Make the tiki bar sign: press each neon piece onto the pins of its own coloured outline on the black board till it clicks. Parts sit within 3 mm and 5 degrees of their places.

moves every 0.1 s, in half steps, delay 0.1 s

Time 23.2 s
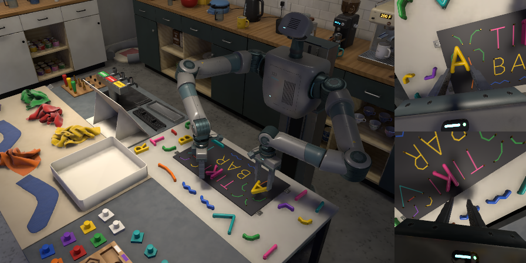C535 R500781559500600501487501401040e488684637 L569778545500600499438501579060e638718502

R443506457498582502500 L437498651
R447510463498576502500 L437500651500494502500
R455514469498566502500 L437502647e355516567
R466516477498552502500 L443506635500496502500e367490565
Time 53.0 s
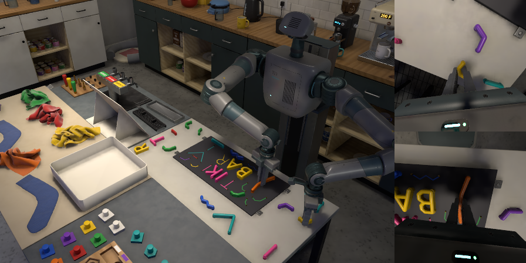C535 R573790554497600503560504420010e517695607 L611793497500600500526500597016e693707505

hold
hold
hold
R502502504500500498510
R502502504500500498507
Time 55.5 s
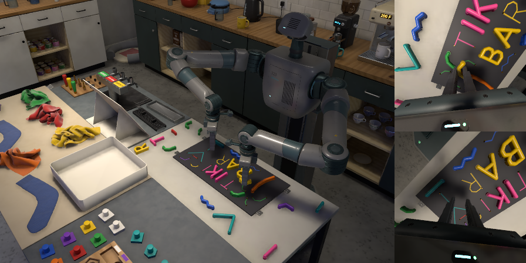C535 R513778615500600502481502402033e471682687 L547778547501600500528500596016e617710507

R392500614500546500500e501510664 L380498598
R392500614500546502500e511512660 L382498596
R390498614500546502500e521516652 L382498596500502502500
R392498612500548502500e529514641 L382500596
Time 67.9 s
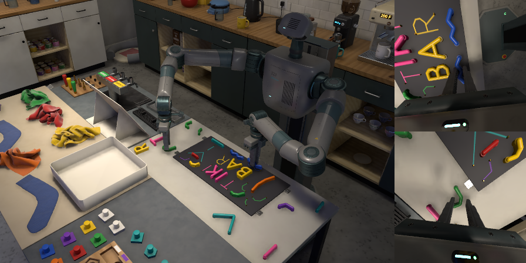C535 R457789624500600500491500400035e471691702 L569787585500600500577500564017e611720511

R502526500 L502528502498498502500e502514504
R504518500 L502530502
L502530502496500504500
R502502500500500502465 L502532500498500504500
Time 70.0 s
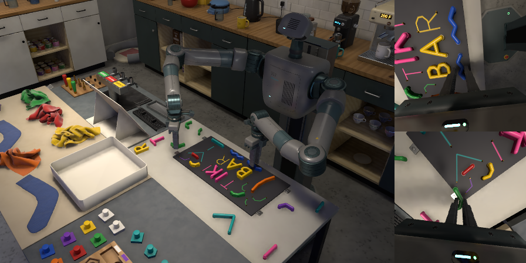C535 R475779608499600500491500400013e471685689 L569783581498600498574503567025e613717509

R616496400e514496384 L501464374500462500508e607456452
R616498400e522498380 L501480354500452500500e617466458
R616498402e528498379 L501490348500446500500e613472466
R616500402e534502379 L501498346500442500500
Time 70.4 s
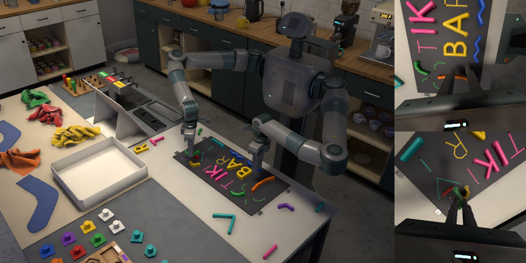C535 R495778591499600501491500400013e474684668 L569779558499600498555502584033e632710502

R614500402e541508375 L501498348500442500500
R614498402e548510377 L501498348500442500500
R614498402e554512381 L501498348500442500500
R612498402e562506383 L499498348498440500500
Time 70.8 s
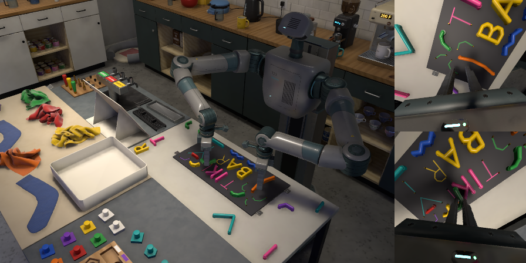C535 R514778573499600501491501400013e482684647 L569779531500600499523501597033e647708499

R612500402 L499498348498440500500
R612498402 L499498348498440500500
R614498404 L499498348498442500500
R614498404 L499498350498442500500
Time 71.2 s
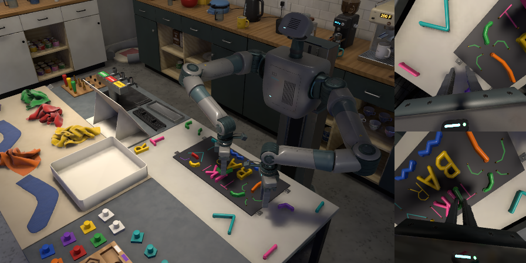C535 R534779556500600501491501400013e495686627 L569779505501600500487500599033e653707499

R612498404 L497498350498442500500
R612500404 L497500350498440500500
R610506406 L497504352498442502500
R600516414 L497512366498446502500
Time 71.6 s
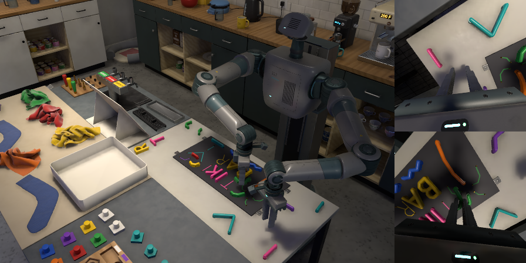C535 R553779539500600501491501400013e512689610 L569779479501600501454500589033e651707499

R587524426 L498520384498452502500
R563530447 L498528416498462500500
R541532465 L497530446498472500500
R520524484 L497522474
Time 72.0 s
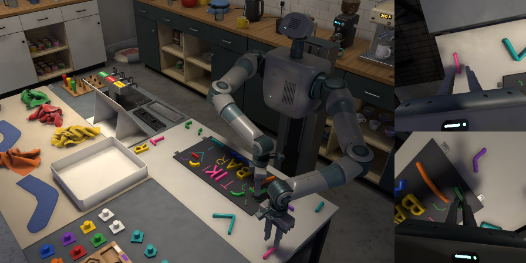C535 R566784528500600501491501400013e526695601 L569784461500600501433499574033e645709499

hold
L498502500
hold
L500498502498500500500
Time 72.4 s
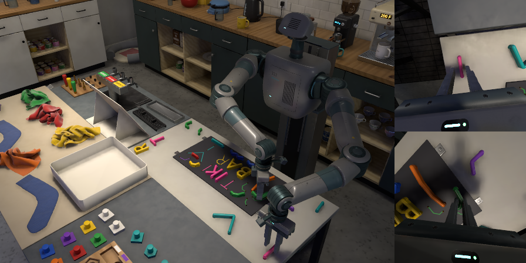C535 R567786527500600500491500400013e528697600 L568785460500600501431499573033e644710500

L500498502
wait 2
L500496504
R498496506 L498494506
L498494506
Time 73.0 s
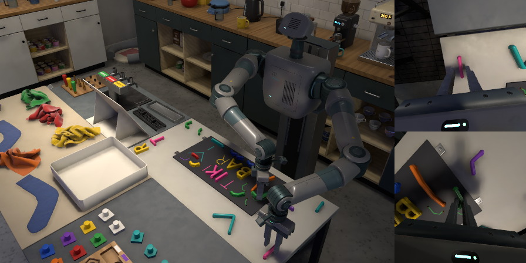C535 R566786528500600500491500400013e528697600 L568785460500600500431500573033e644710500

hold
hold
hold
R500508502 L500512504
R502518502 L500526504
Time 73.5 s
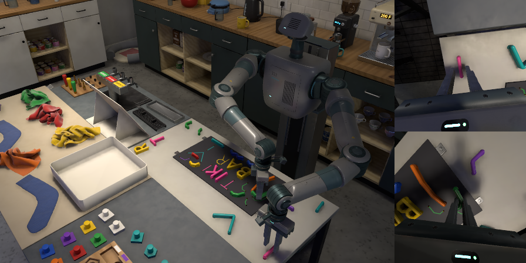C535 R566786528500600500491500400013e527697601 L568785460500600500431500573033e644710500

R500524502 L500536504
R500524502498498500500 L500534502
R500528504492498500500 L500526502
R500534504488500500500 L500516504
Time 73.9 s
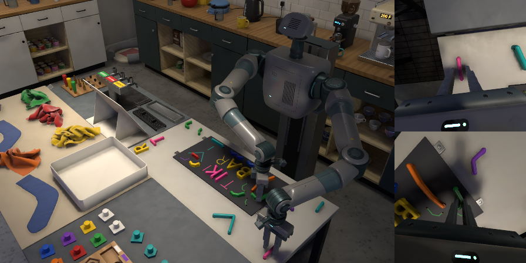C535 R566790528500600500491500400013e527699601 L568791460500600500431500573033e643713500

R500536504484500500500e480512512
R498538504486500500500 L500502502500500500467
R500540504490500500500
R500538506
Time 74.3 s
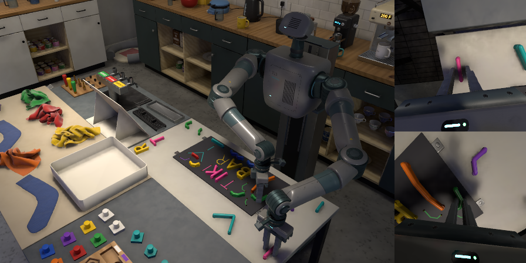C535 R566791528499600491492491401013e524698602 L568792461500600500431500573011e642713500

R500522506
R500506506
R500502506
hold
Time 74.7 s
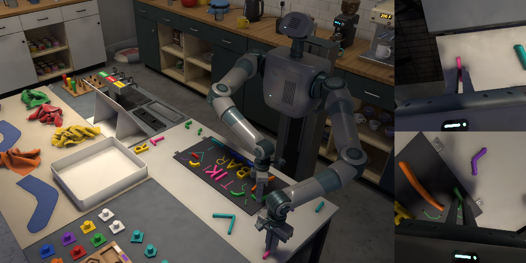C535 R566791527499599490492490401013e524698603 L568792460499600500431499573010e643713500

hold
hold
R500498502500500500500
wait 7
R500498502500500500510
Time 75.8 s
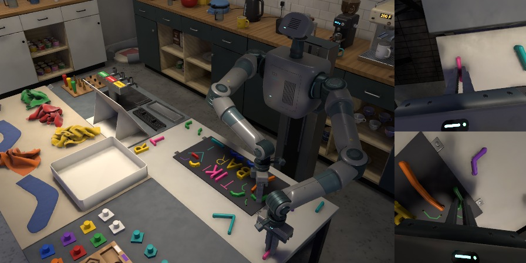C535 R566791527499600490492490401013e524697603 L568792460500600500431499573010e643713500

R500498504500500500506
R498500506
hold
hold
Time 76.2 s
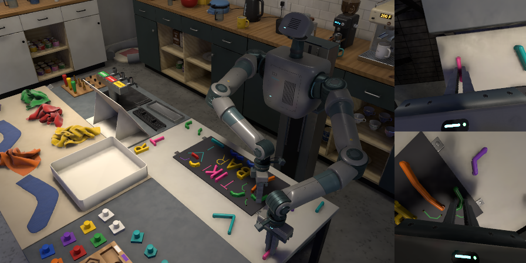C535 R566791528499600490492490401019e523697603 L568792460500600500431499573010e643713500

R500498502
R500494502 L502496504
R500476502 L500480504
R496456506500502500500 L500460506
R474438521500510500500 L492438518
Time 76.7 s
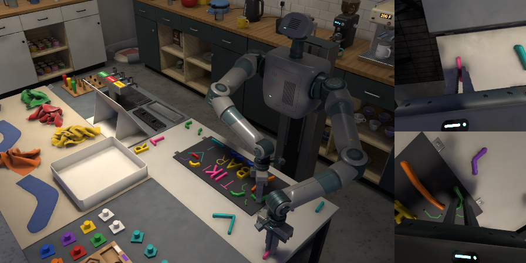C535 R566789528499600490492490401019e523695603 L568790460500600500431500573010e643712500

R445434541500520500500 L485430538
R409446564500534500500 L469438571
R384464580502544498540 L458454595
R368482589502554498540 L450474613500502498500
